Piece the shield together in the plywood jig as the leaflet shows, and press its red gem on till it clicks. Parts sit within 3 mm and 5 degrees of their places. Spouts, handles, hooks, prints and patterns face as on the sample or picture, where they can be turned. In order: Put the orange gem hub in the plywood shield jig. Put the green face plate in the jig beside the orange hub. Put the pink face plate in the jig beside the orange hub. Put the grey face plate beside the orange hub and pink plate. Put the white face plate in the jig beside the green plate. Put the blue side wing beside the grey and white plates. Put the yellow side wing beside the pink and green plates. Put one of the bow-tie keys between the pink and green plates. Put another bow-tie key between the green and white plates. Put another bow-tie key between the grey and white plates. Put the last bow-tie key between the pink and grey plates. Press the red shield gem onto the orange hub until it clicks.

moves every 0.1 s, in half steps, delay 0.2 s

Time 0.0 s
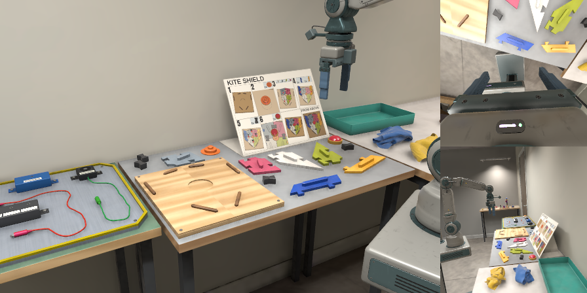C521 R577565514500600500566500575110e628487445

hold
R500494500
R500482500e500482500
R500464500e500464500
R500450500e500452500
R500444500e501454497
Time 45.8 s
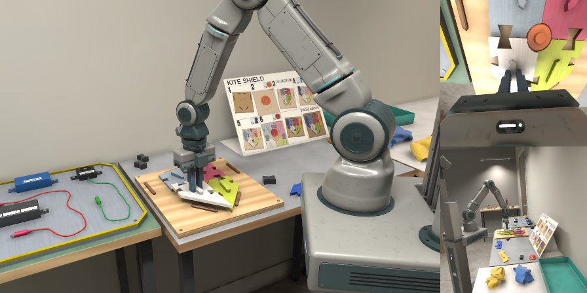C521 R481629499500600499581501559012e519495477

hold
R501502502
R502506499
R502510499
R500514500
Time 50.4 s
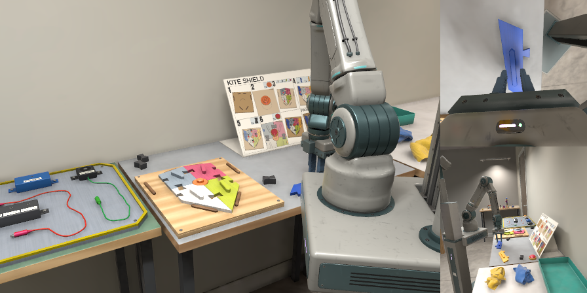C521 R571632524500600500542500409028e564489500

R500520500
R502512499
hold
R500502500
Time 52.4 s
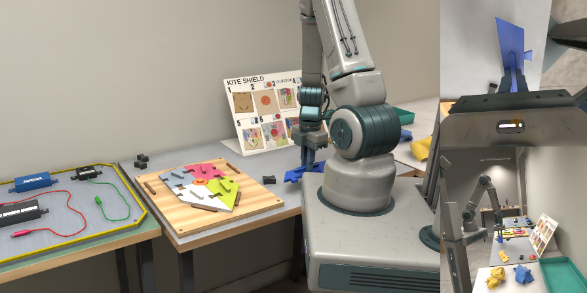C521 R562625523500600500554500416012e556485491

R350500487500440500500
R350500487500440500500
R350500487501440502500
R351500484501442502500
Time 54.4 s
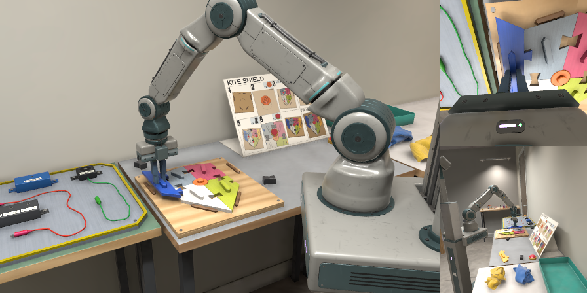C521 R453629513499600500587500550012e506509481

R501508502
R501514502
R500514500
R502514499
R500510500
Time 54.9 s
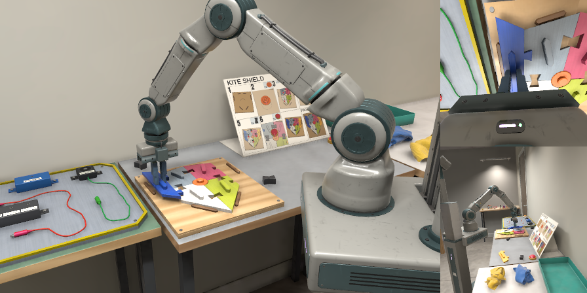C521 R453631513500600500587500550012e506510481

R500506500
R500504500
hold
hold
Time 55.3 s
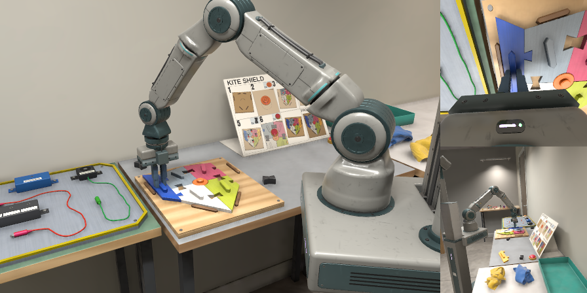C521 R453633513499600500587500550012e505511482

hold
R500500500500500500510
hold
hold
hold
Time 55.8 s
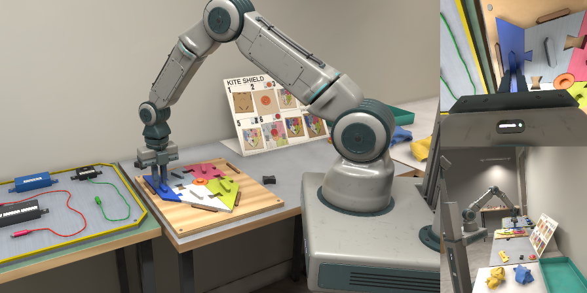C521 R453633513500600500587500550012e505511482

R500492500
R500478500
R507462502500502500500
R519452506500504500500
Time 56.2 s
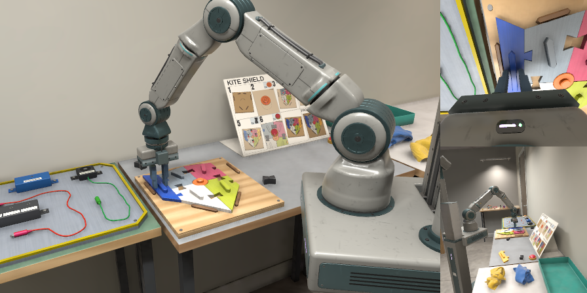C521 R453632513500600500587500550022e505511482

R543456514500510500506
R573472520500516500500
R602488528500522500500
R624496535500528500500e561458522
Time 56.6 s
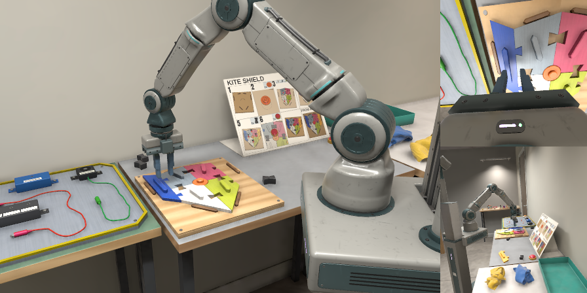C521 R458624515500600500589500546028e510505480

R638500539498532501500
R642500539498532501500
R642500539500532500500
R640498538499530498500
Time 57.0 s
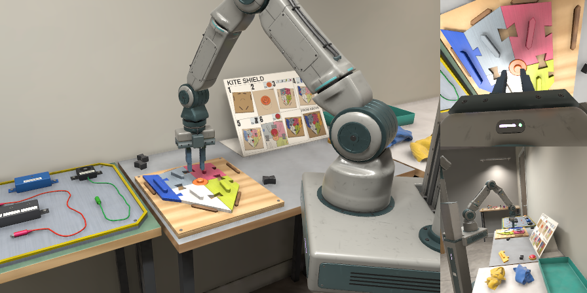C521 R483623522499600500596501528028e521497484

R640500540499532498500
R640500540499532498500
R642500539500532500500
R640498540500530500500
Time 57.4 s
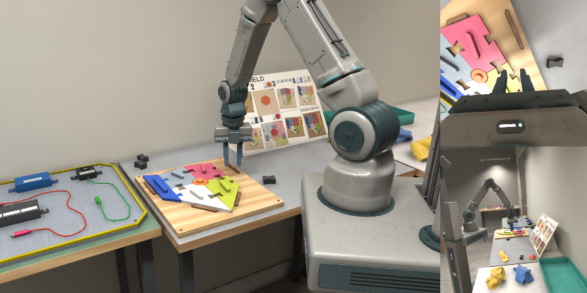C521 R511623529499600500600501506028e534491489

R642500539500530500500
R640500540499532498500
R642500537499532498500
R642500537499532498500
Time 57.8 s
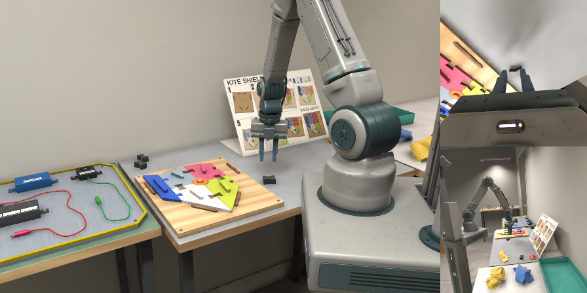C521 R539623537499600500599501485028e548489494

R642500539502532499500
R640500540502532499500
R640500538500530500500
R642500537499530498500
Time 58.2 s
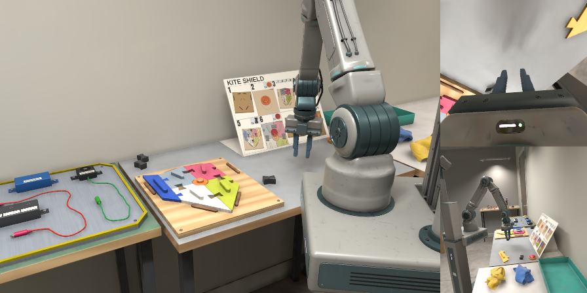C521 R568623545499600500593501463028e561489500

R642500539499530498500
R640500538500532500500
R635502536500532500500
R628506534502528499500
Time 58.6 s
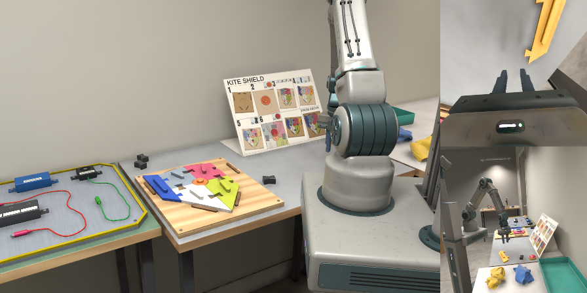C521 R596623553499600500583500444028e574493505

R604514528501522497500e557534526
R576528521500518500500e546536528
R545534513500510500500e531534525
R522534507e516526520
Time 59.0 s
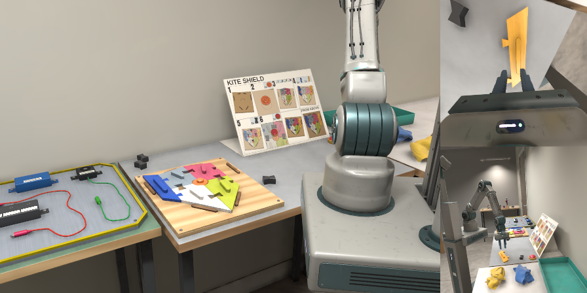C521 R619625559500600500571500430028e587499511

R505522502e508514510
R499510498
R499502498500502500500
R500500500
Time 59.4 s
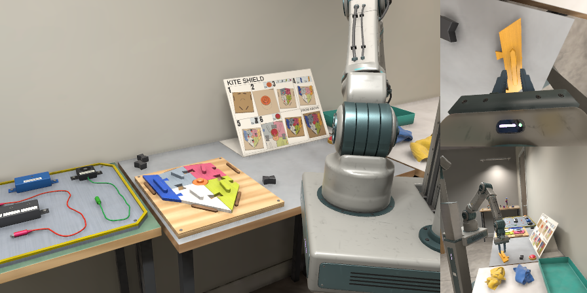C521 R623631560499600500569501428028e591504515

hold
R500502500
R500510500
R501520497499502498500
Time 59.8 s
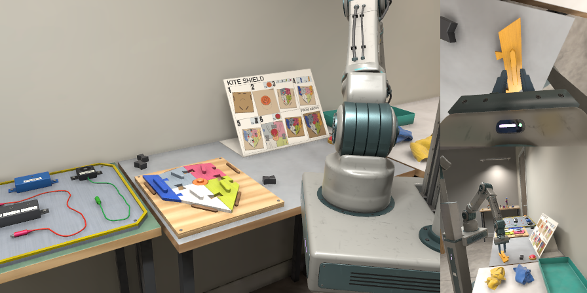C521 R623631560499600500568501427028e591505515

R502528499
R502528499
R500522500
R500512500
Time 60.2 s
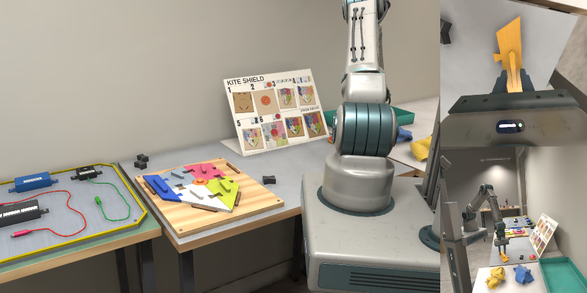C521 R624635560500600500568500427028e592507517

hold
hold
hold
R500502500500500500472
hold
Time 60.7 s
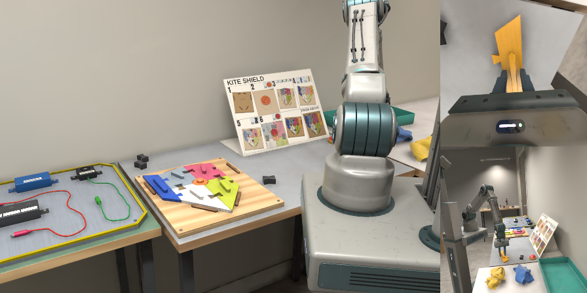C521 R624637560500600500568500427028e592508518

hold
hold
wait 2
R500486500
R499468498500500500500
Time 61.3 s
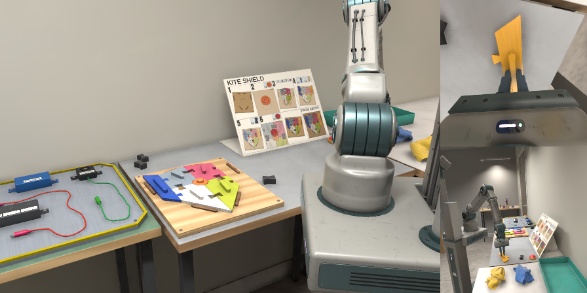C521 R624637560500600500568500427012e593508518

R489446498500496500500
R475436494500492500500
R444446493500484500500
R415464489500474500500
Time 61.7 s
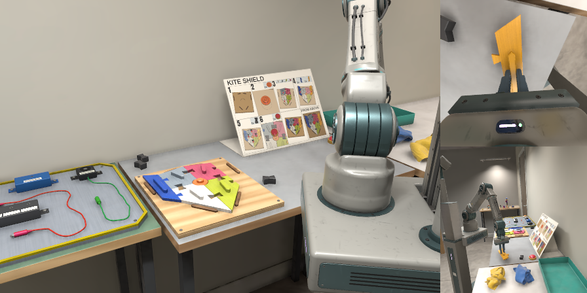C521 R622630560500600500569500428012e591505516

R383484483500464500500
R365494480500456500500
R353500477500454500500
R351500476498454501500
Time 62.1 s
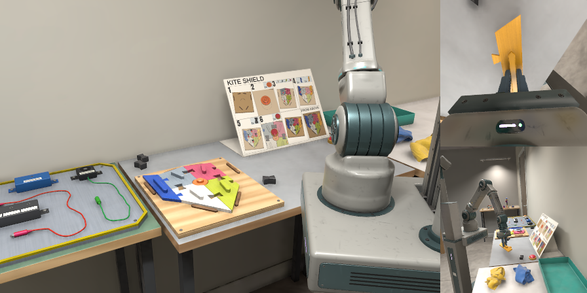C521 R604624557500600500582500443012e582497509

R351500476498454501500
R351500476501452502500
R351498478501454502500
R351498478500454500500
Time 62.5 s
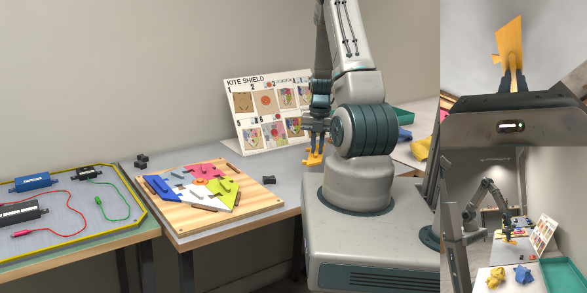C521 R575624552500600500596500472012e568493505

R351500476500454500500
R351500476500452500500e441504485
R352500476499454503500e442508487
R353500477499454503500e440512488
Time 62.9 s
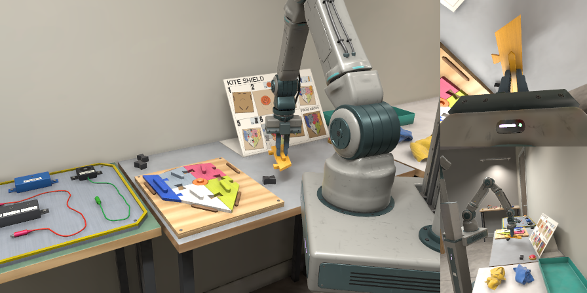C521 R545624548500600500600500504012e555492501

R360502479500456500500e438516489
R375502480500460500500
R405512484500470500500
R435522490501480502500
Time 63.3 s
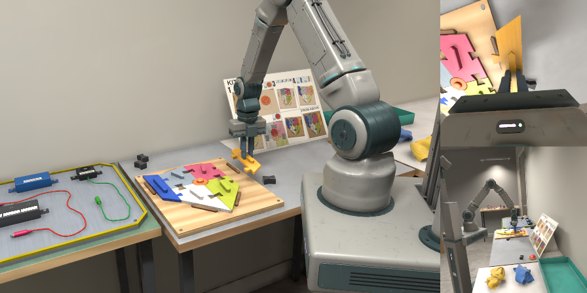C521 R517624543500600500594500535012e543494499

R464528496501490502500
R487522499
R500512500
R502504499500500500500
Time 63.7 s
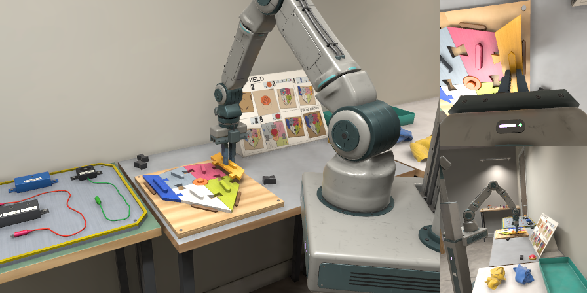C521 R505628541499600500589501546012e535498499

hold
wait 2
R500504500
R500508500
R500512500
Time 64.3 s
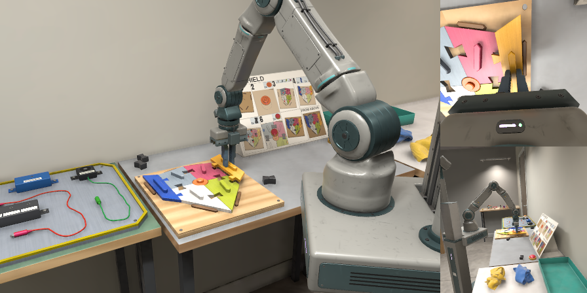C521 R505629541499600500588501547012e534499500

R500514500
R500514500
R500512500
R500506500
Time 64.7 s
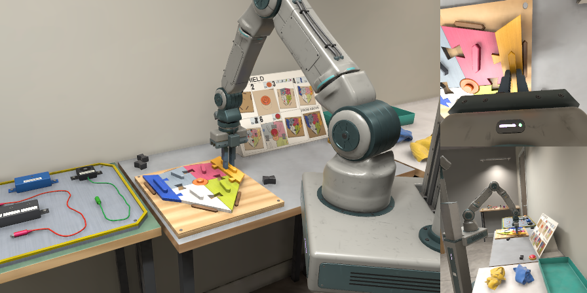C521 R505632541499600500589501546012e533501501

hold
hold
R500502500499500498510
hold
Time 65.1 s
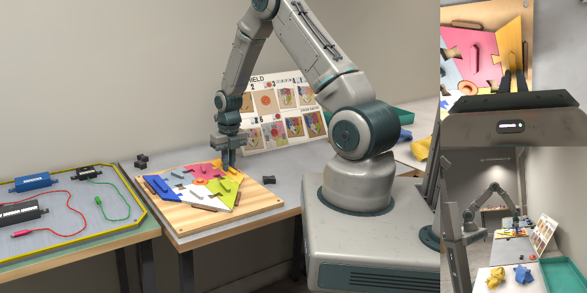C521 R505633541499600500589501546012e533502502

hold
hold
R499498498
R499486498
R503470501
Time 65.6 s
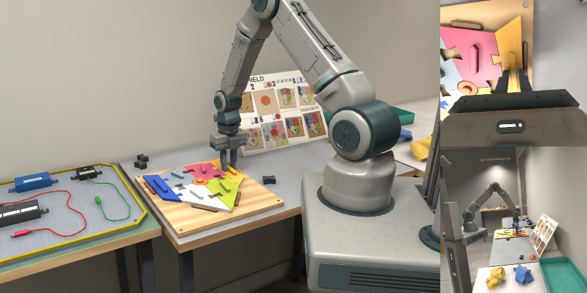C521 R505633541500600500589500546022e532502502

R513456506
R526452514500502500528
R553464527500504500500
R578480539500506500500
